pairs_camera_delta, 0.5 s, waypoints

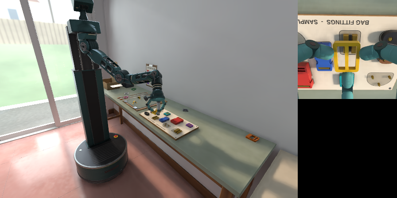R 51 90 893, -2 93 36, -12 -36 92, 40, tips 0 -31 137, 24 14 137, -23 14 136. Base. Camera 463, 0 -93 -36

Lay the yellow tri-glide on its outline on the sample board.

position x=-3 y=+19 z=+13 rotation rx=-1.5 ry=-0.4 rz=+2.3 grip=-15 thumb thumb_x=+0 thumb_y=+3 thumb_z=-1 index index_x=-3 index_y=-3 index_z=-2 middle middle_x=+0 middle_y=-3 middle_z=+0 | base forward=+0 left=+0 turn_left=+0.0
